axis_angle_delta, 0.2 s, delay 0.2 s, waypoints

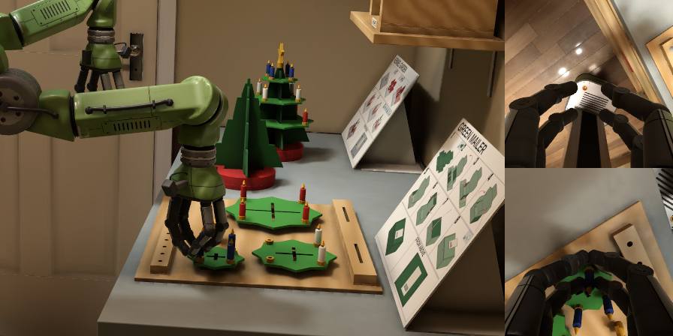R 398 -341 59, 0 -1 -100, -47 88 -1, 0, tips 18 -7 146, 18 7 146, -18 13 146, -18 -12 146. L 440 200 194, -1 1 -100, 35 -94 -1, 26, tips 18 21 146, 18 -21 147, -18 -21 147, -18 21 147. Base. Camera -269 -1545 578, 52 81 -26, 85 -53 6

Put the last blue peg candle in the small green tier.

right position: 0.0 0.0 -0.2; gripper: 2.0; thumb: 0.0 -1.2 0.1; index: 0.0 1.3 0.1; middle: 0.0 0.6 0.0; ring: 0.0 -0.7 0.0
left position: 0.1 0.0 0.1; rotation: -0.61 -0.13 -0.78 0.6; gripper: 2.6; thumb: 0.0 -0.1 0.0; index: 0.0 0.0 0.0; middle: 0.0 0.0 0.0; ring: 0.0 0.0 0.0
base: 0.0 0.0 0.0
